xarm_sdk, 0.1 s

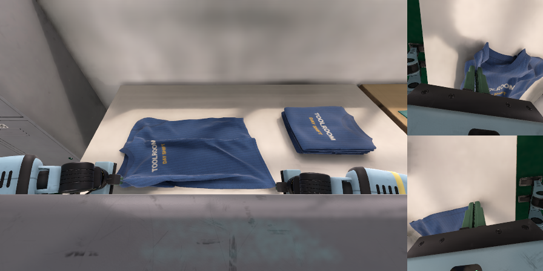R 313 -296 822, 35 -1 -94, -94 1 -35, 2. L 328 325 847, 34 0 -94, 94 1 34, 4. Base. Head 0 52. Camera 93 0 1431, 62 0 -79, 0 -100 0
right.set_servo_cartesian([312.8, -296.4, 822.1, -159.8, -0.1, -90.6])
right.set_gripper_position(13)
left.set_servo_cartesian([327.6, 325.0, 847.2, 160.2, 0.4, 90.6])
left.set_gripper_position(34)
base.move(0.0, 0.0, 0.0)
head.move(0.0, 52.0)

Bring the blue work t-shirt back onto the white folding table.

right.set_servo_cartesian([311.8, -296.4, 822.1, -159.8, -0.1, -90.6])
right.set_gripper_position(121)
left.set_servo_cartesian([327.7, 325.1, 847.4, 160.1, 0.3, 90.6])
left.set_gripper_position(31)
base.move(0.0, -0.2, 0.0)
